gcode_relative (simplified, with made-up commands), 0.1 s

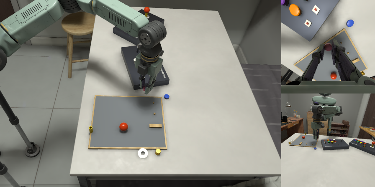R 792 -71 75, 0 0 -100, 74 -67 0, 20. Camera 649 -707 789, 13 64 -76, 99 -11 7

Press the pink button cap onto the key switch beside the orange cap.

G91 G1 X1.5 Y20.0 Z1.7 A0.0 B0.0 C0.0 S10.3
